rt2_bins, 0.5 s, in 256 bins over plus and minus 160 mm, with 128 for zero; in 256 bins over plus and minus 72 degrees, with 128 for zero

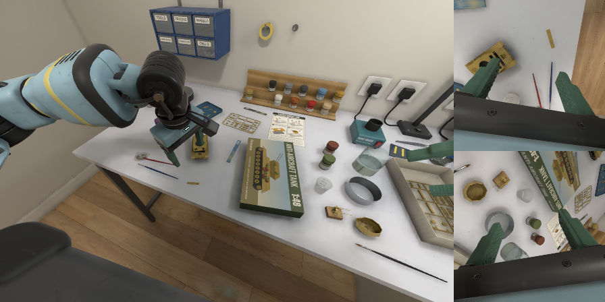R 489 -281 198, 22 57 -79, 23 76 61, 78. L 490 206 115, 15 4 -99, -91 40 -12, 80. Base. Head 16 46. Camera 229 22 432, 66 19 -72, 27 -96 0

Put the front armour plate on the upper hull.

0 128 128 128 128 128 128 73 111 126 120 128 138 64 69 128 128 128 128 128
